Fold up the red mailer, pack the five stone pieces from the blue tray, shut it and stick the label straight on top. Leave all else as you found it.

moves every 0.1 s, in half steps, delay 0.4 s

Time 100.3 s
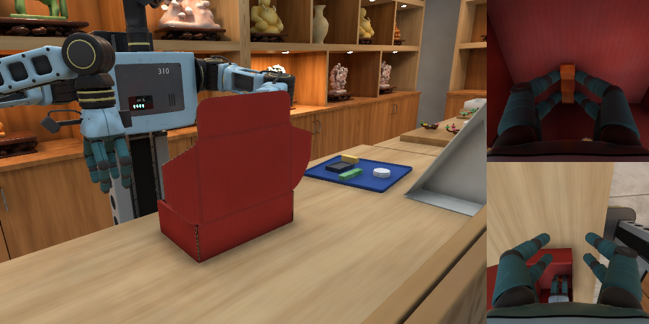C516 R432542395500600500440500580050t518467631i519533631m481533631r481467631e358502400 L485575424500600500421500439020t519518630i519481631m481482631r481519631e522511491

hold
Lt500501501
Lr500501500
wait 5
L502500503
hold
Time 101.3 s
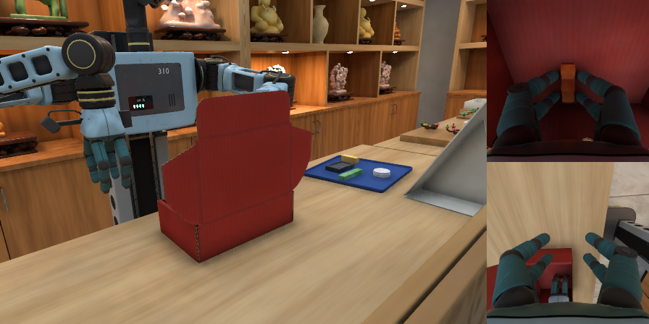C516 R432542395500600500440500580050t518467631i519533631m481533631r481467631e358502400 L485575424500600500421500439025t519521631i519479631m481479631r481521631e522511491

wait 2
L501486502
L501472502
L501446502
L499424503
L499402503
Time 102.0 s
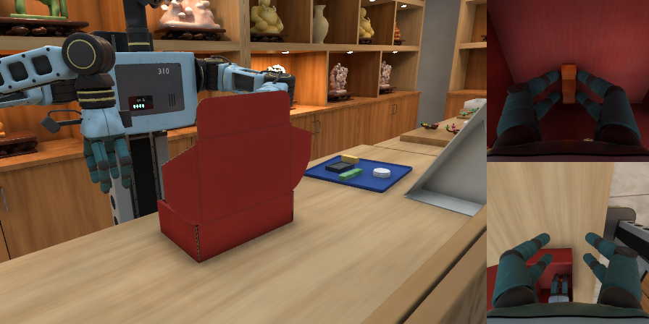C516 R432542395500600500440500580050t518467631i519533631m481533631r481467631e358502400 L485575425500600500421500439025t519521631i519479631m481479631r481521631e522511491

L504396507t500505500i500495500m500495500r500505500
L536420527
L575454552
L604480572
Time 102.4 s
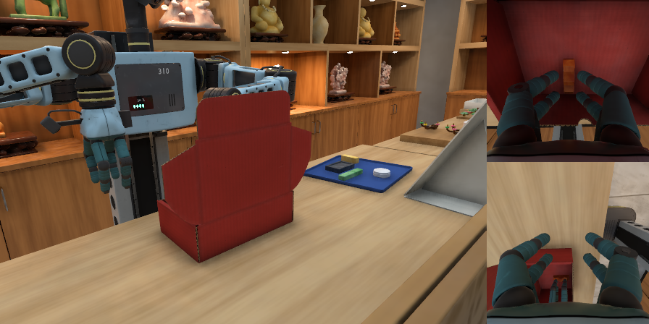C516 R432542395500600500440500580050t518467631i519533631m481533631r481467631e358502400 L485563425500600500421500439025t519521631i519479631m481479631r481521631e523506492

L615490579i500499500
L613492580
L613494580
L613494580
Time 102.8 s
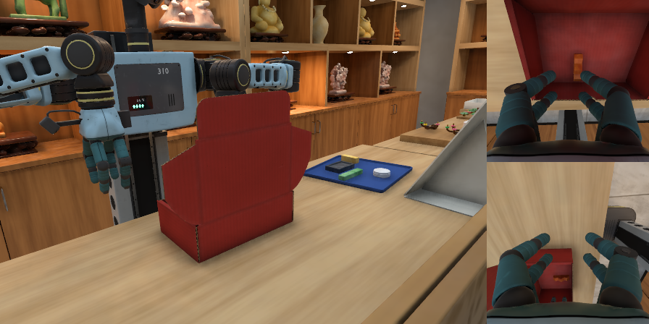C516 R432542394500600500440500580050t518467631i519533631m481533631r481467631e358502400 L492553429500600499421500439035t519526631i519475631m481475631r481526631e527502496

L613496580502494499500
L608498574502470499500
L599500568502442499500
L593500562502420499500
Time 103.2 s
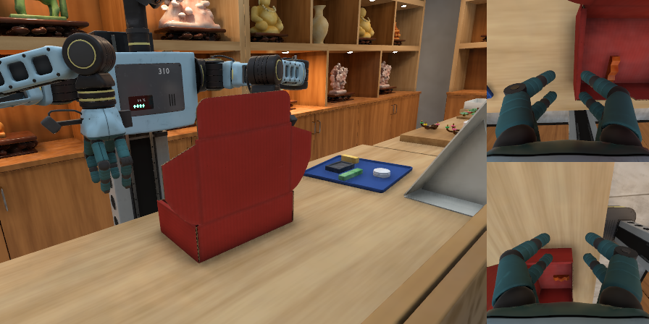C516 R432542395500600500440500580050t518467631i519533631m481533631r481467631e358502400 L514552444500600499421499439035t519526631i519474631m481474631r481526631e537502518

L589502560502410499500
L589502560502406499500
L589502560500406500500e499494555
L588502558500406500500e497492549
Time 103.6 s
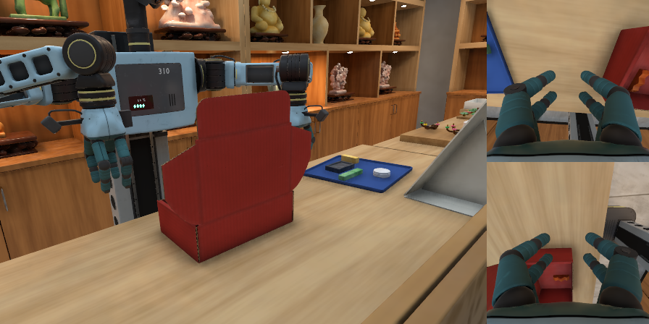C516 R433542395500600500440500580050t518467631i519533631m481533631r481467631e358502400 L530551454500600499435499424035t519526631i519474631m481474631r481526631e540502529

L588502558500408500500
L586502559502408499500
L586502559502408499500
L586504559502412499500
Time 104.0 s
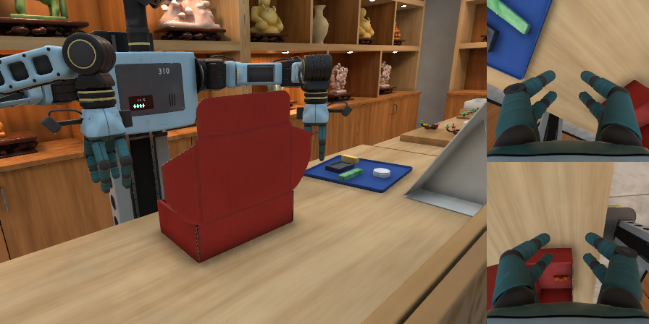C516 R433542395500600500440500580050t518467631i519533631m481533631r481467631e358502400 L547552466500600499491499400035t519526631i519474631m481474631r481526631e540501542

L588510558499422498500
L589524560499448498500
L585534558
L560534543502492499500
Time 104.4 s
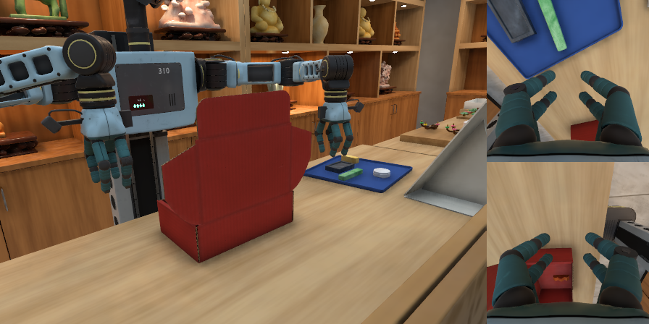C516 R433542395500600500440500580050t518467631i519533631m481533631r481467631e358502400 L562553475499600500544500410035t519526631i519474631m481474631r481526631e539501548

L530526521
L507516507
hold
hold
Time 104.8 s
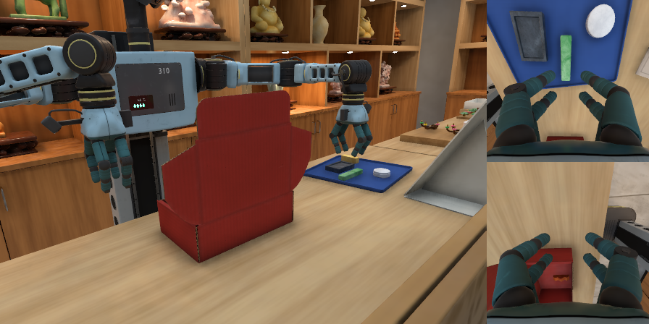C516 R433542395500600500440500580050t518467631i519533631m481533631r481467631e358502400 L577557485499600499564500423035t519526631i519474631m481474631r481526631e538502551

hold
hold
hold
L496498498
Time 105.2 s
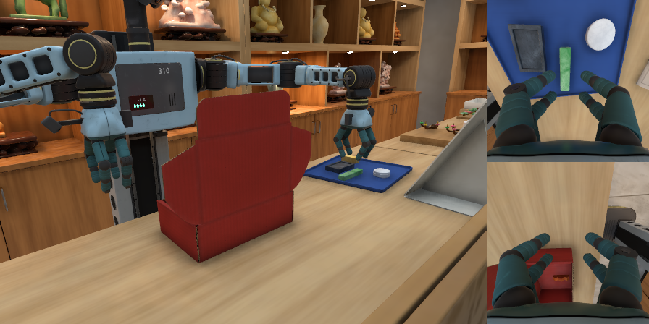C516 R433542395500600500440500580050t518467631i519533631m481533631r481467631e358502400 L578560486500600500563500423035t519526631i519474631m481474631r481526631e538502551

hold
hold
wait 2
L497524502
L495552503
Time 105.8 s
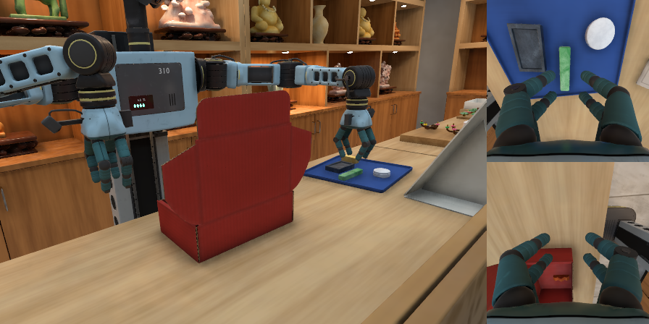C516 R433542395500600500440500580050t518467631i519533631m481533631r481467631e358502400 L578560485500600500563500423035t519526631i519474631m481474631r481526631e538502551

L495566503
L497564502
L497546502
L498530501
L500516500
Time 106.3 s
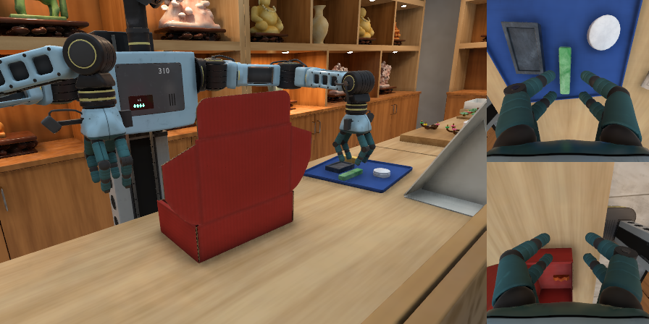C516 R433542395500600500440500580050t518467631i519533631m481533631r481467631e358502400 L577566485500600500563500423035t519526631i519474631m481474631r481526631e538504551

L501508497
L501506497
L499506498
hold
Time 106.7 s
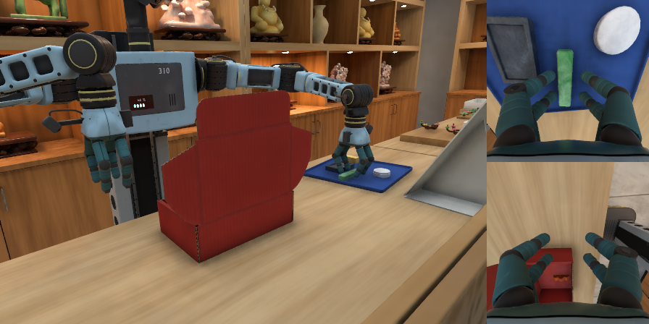C516 R433542395500600500440500580050t518467631i519533631m481533631r481467631e358502400 L578573486500600500563500423035t519526631i519474631m481474631r481526631e538506550

L498502501
hold
Lt500494500i500505500m500506500r500495500
hold
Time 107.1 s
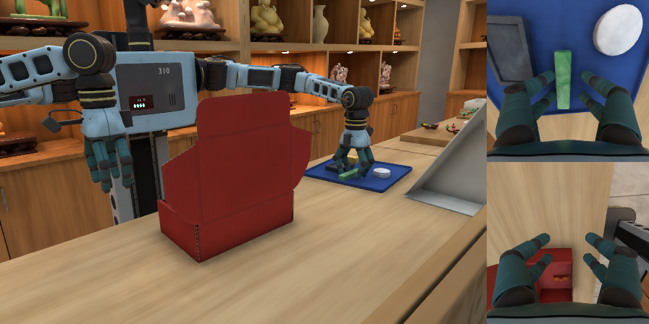C516 R433542395500600500440500580050t518467631i519533631m481533631r481467631e358502400 L578574485500600500563500423036t519526631i519474631m481474631r481526631e538506550

Lt500494500i500505500m500506500r500495500
Lt500494500i500505500m500506500r500495500
Lt500494500i500505500m500506500r500495500
Lt500494500i500505500m500506500r500495500
Lt500499499i500501499m500501499r500495500
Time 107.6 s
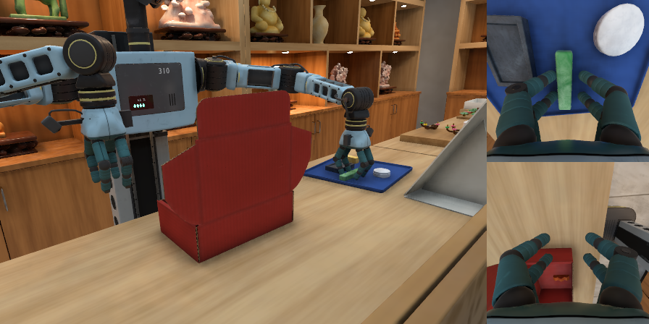C516 R433542395500600500440500580050t518467631i519533631m481533631r481467631e358502400 L578575485500600500563500423028t519522631i519477631m481477631r481523631e538506550

Lt500496498i500505498m500506498r500496499
Lt500490496i500514495m500515494r500488495
Lt500485494i500522491m500523490r500481491
L497490499t500484493i500524490m500524489r500479490
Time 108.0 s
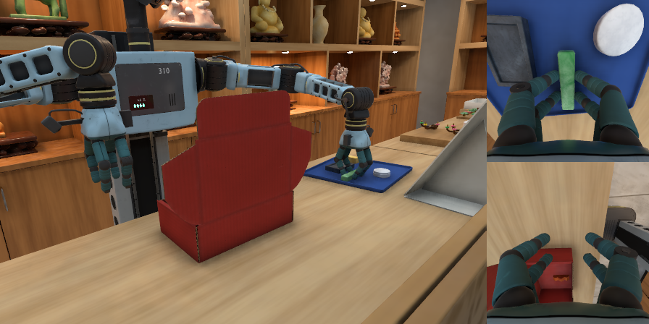C516 R433542395500600500440500580050t518467631i519533631m481533631r481467631e358502400 L578575485500600500563500423020t519516632i519480631m481482632r481518631e538506550

L497478499
L498454501
L498426501t500485494
L498412501
L497414502
L497436502
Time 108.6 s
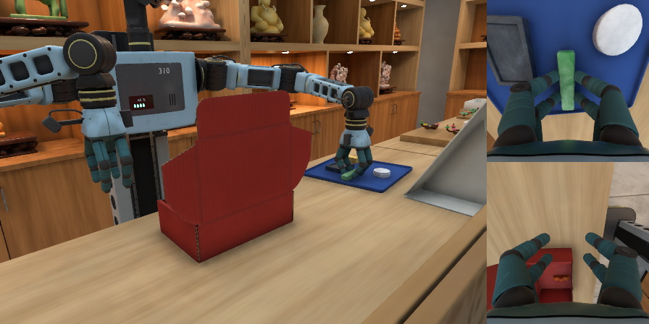C516 R433542395500600500440500580050t518467631i519533631m481533631r481467631e358502400 L578574485500600500563500423016t519514631i519482631m481484631r481516630e538506550

L497464499500502500500
hold
hold
L498496501
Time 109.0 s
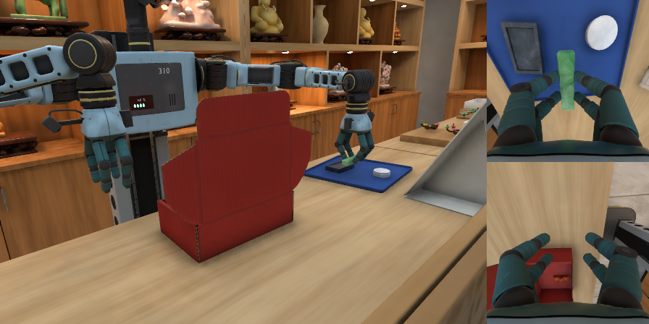C516 R433542395500600500440500580050t518467631i519533631m481533631r481467631e358502400 L578561485500600500563500423016t519514631i519482631m481484631r481516630e538503551

hold
L492494498
L460480478e503490493
L425466455500506500500e504484488
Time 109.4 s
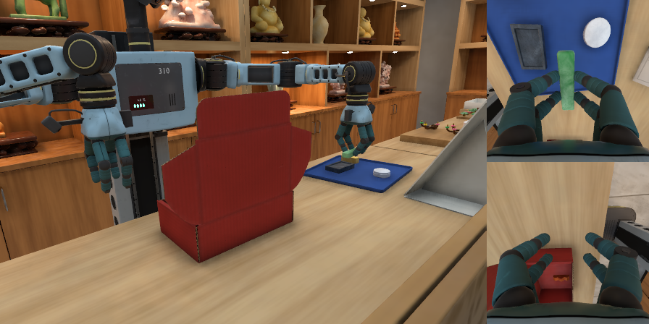C516 R433542395500600500440500580050t518467631i519533631m481533631r481467631e358502400 L578557485500600500563500422016t519514631i519482631m481484631r481516630e538502551

L404466440500532500500e503488479
L398476439500564500500
L401488439501588502500
L401494439501598502500
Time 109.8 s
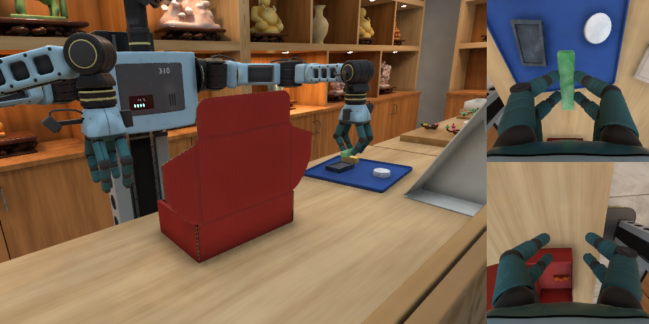C516 R433542395500600500440500580050t518467631i519533631m481533631r481467631e358502400 L573554482500600500562500422016t519514631i519482631m481484631r481516630e538501551

L402496441501600502500
L402498441500600500500
L402498441498598501500
L404498440498598501500
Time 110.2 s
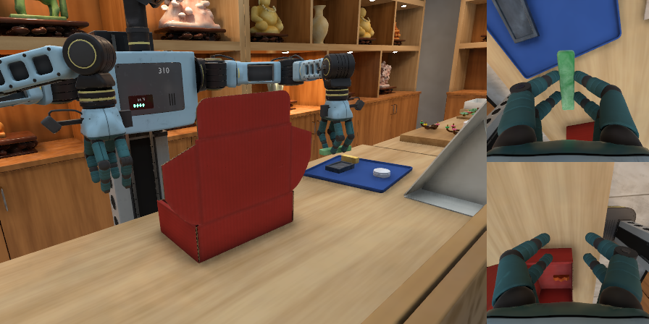C516 R433542395500600500440500580050t518467631i519533631m481533631r481467631e358502400 L556551471500600500524500403016t519514631i519482631m481484631r481516630e539500546

L404496440499598503500
L404496440500596500500e497496431
L400496435500580500500
L397498430500558500500
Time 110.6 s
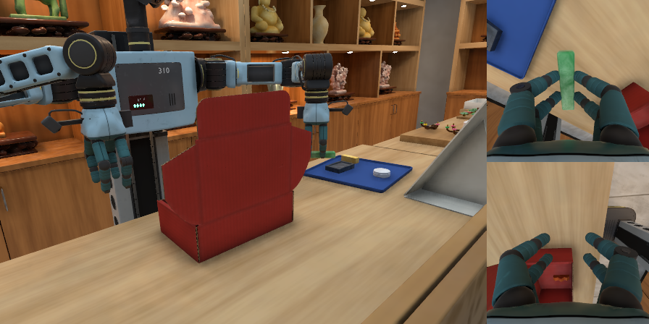C516 R433542395500600500440500580050t518467631i519533631m481533631r481467631e358502400 L542551462501600500473500404016t519514631i519482631m481484631r481516630e540501540

L392498421498534501500
L389498416
L386498411
L386498411
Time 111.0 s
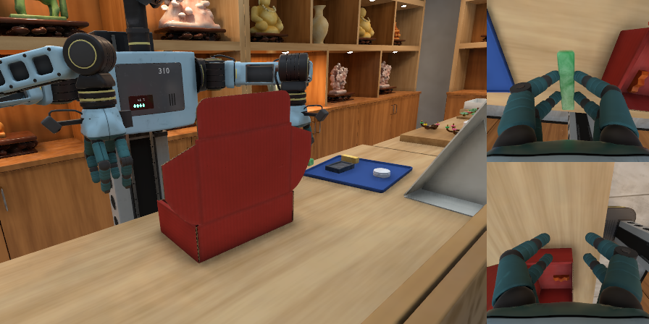C516 R433542395500600500440500580050t518467631i519533631m481533631r481467631e358502400 L523551449501600501425501434016t519514631i519482631m481484631r481516630e539501524

L385498409
L386498411
L386500411
L391508415
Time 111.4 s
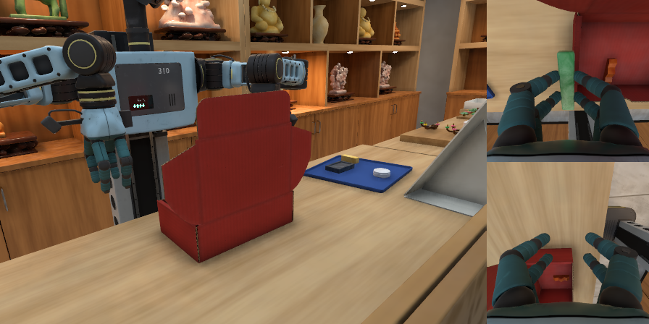C516 R433542395500600500440500580050t518467631i519533631m481533631r481467631e358502400 L507551436500600500421501439016t519514631i519482631m481484631r481516630e535501510

L418542436
L449580459
L478610483t500486495m500524489
L495618496
